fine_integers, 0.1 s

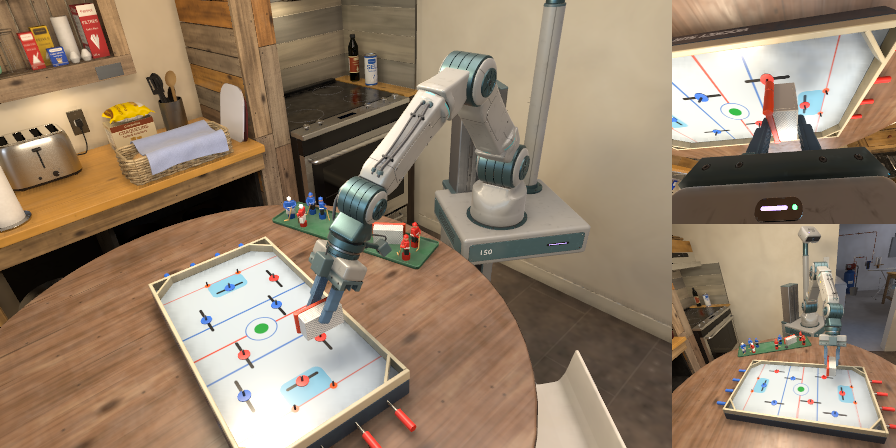R 504 -521 1097, 23 -44 -87, 89 46 0, 35. Base. Camera 1148 -494 1677, -85 3 -52, 8 99 -8
50449,-52148,109724,13859,22881,-3706,3523,0,0,0

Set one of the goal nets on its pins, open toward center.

56883,-53059,109020,13641,22915,-3712,3187,-2,0,3
